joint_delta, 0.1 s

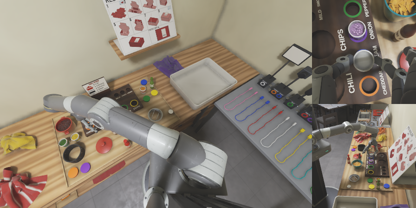R joints -65 80 11 37 -61 105 -155, 376 583 98, 15 -44 -88, -95 -33 0, 46, tips 0 -36 176, 30 100 173, 0 33 178, -30 100 173. Torso joints 869. Base. Camera 7 160 922, 51 2 -86, 4 -100 0

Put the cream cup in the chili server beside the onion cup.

R501507501498502493504485t500506499i500500500m500493498r500500500 B500500500
